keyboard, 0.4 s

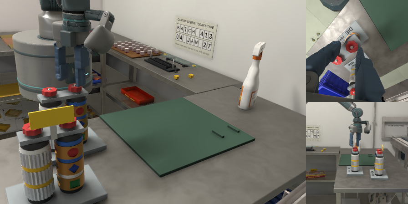R -179 263 703, 0 100 0, 92 0 -39, 44. Camera 477, 3 41 91, 100 -7 0

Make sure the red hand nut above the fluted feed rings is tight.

> a37 r6 s18 q20
